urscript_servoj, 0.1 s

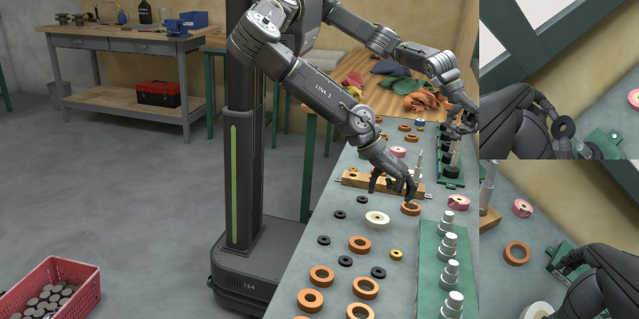R joints 61 85 -97 100 49 -21 44, 450 -459 79, 1 1 -100, 100 -1 1, 69, tips 13 -2 104, 20 80 105, 5 80 106, -8 34 55, -18 33 50. L joints 64 -7 -73 55 34 -58 58, 610 -154 146, -4 -20 -98, -98 18 0, 15, tips 14 -20 91, 14 -57 92, 6 -38 53, -9 -36 47, -19 -35 43. Torso joints 779. Base. Camera 442 -1351 563, -35 83 -43, 92 39 0
servoj([1.0585, 1.4869, -1.6934, 1.7403, 0.8508, -0.3729, 0.7759]) # right
rq_move(37) # right
set_thumb([0.013, -0.002, 0.104]) # right
set_index([0.020, 0.080, 0.105]) # right
set_middle([0.005, 0.080, 0.106]) # right
set_ring([-0.008, 0.034, 0.055]) # right
set_little([-0.018, 0.033, 0.050]) # right
servoj([1.1117, -0.1185, -1.2721, 0.9564, 0.6018, -1.0165, 1.0110]) # left
rq_move(209) # left
set_thumb([0.014, -0.020, 0.091]) # left
set_index([0.014, -0.057, 0.092]) # left
set_middle([0.006, -0.038, 0.053]) # left
set_ring([-0.009, -0.036, 0.047]) # left
set_little([-0.019, -0.035, 0.043]) # left
set_torso([0.779])
set_base([0.000, 0.000, 0.0000])

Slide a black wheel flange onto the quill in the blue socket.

servoj([1.0319, 1.4973, -1.7264, 1.6630, 0.9445, -0.2762, 0.6612]) # right
set_little([-0.018, 0.033, 0.049]) # right
servoj([1.1118, -0.1194, -1.2752, 0.9538, 0.6004, -1.0111, 1.0144]) # left
rq_move(220) # left
set_thumb([0.014, -0.020, 0.090]) # left
set_index([0.015, -0.053, 0.090]) # left
set_ring([-0.009, -0.036, 0.048]) # left
set_little([-0.018, -0.035, 0.044]) # left
set_base([0.000, 0.000, -0.0002])
